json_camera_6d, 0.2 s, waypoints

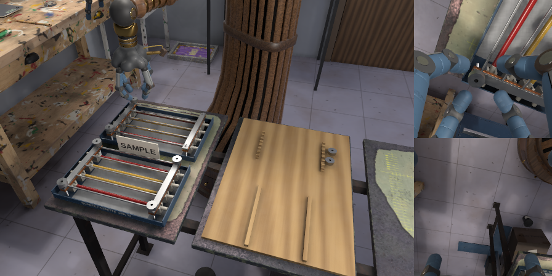R -417 -562 1415, 1 76 65, 63 50 -59, 195, tips 0 -110 179, 109 0 179, 0 109 179, -109 0 179. L -254 -169 1164, 1 76 65, 81 38 -45, 53, tips 0 37 179, 36 0 179, 0 -35 178, -35 0 179. Camera 730, -1 -76 -65
{"right": {"position": [-0.417, -0.562, 1.415], "rotation": [0.774, -0.417, 0.476, 0.633, 0.502, -0.590], "gripper": 0.195, "thumb": [0.000, -0.110, 0.179], "index": [0.109, 0.000, 0.179], "middle": [0.000, 0.109, 0.179], "ring": [-0.109, 0.000, 0.179]}, "left": {"position": [-0.254, -0.169, 1.164], "rotation": [0.589, -0.526, 0.613, 0.808, 0.378, -0.452], "gripper": 0.053, "thumb": [0.000, 0.037, 0.179], "index": [0.036, 0.000, 0.179], "middle": [0.000, -0.035, 0.178], "ring": [-0.035, 0.000, 0.179]}}

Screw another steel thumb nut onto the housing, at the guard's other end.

{"right": {"position": [-0.417, -0.562, 1.415], "rotation": [0.774, -0.417, 0.476, 0.633, 0.501, -0.590], "gripper": 0.195, "thumb": [0.000, -0.110, 0.179], "index": [0.109, 0.000, 0.179], "middle": [0.000, 0.109, 0.179], "ring": [-0.109, 0.000, 0.179]}, "left": {"position": [-0.214, -0.159, 1.151], "rotation": [0.400, -0.596, 0.696, 0.916, 0.254, -0.310], "gripper": 0.085, "thumb": [0.000, 0.054, 0.179], "index": [0.055, 0.000, 0.179], "middle": [0.000, -0.054, 0.179], "ring": [-0.054, 0.000, 0.179]}}
